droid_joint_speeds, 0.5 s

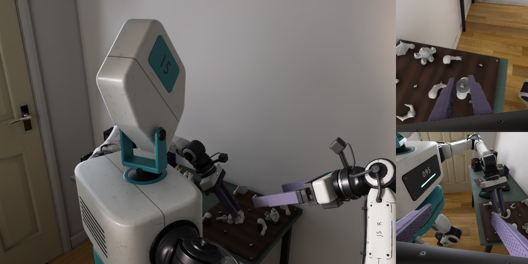R joints 66 58 -30 104 -38 95 -35, 335 -161 1072, -28 83 -48, 96 22 -18, 128. L joints 95 59 -100 127 -103 51 22, 450 112 827, 36 -44 -82, -77 -63 0, 27. Torso joints 231. Camera -231 -671 1533, 52 77 -37, 83 -56 -1

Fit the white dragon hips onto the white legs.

[0.00, 0.00, 0.00, 0.00, 0.00, 0.00, 0.00, 0.00, 0.16, -0.13, 0.13, -0.27, -0.05, 0.32, 0.54, 1.00, 0.000]
